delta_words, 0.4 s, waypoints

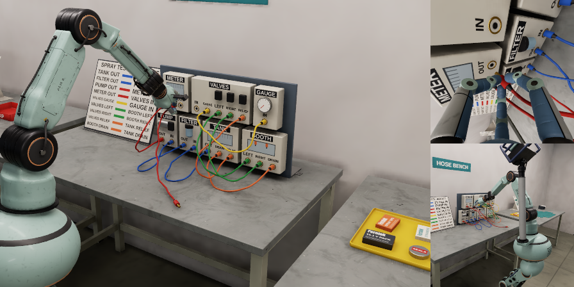R -167 510 1807, 23 58 78, -62 71 -33, 11, tips 0 -10 145, 13 6 147, -14 7 147. Base. Camera 748, 0 35 94, 100 -1 0

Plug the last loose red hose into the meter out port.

R right 11 down 2 away 13 tipnear 1 tipleft 1 close 11t500501500i490498495m510498496 B500500500
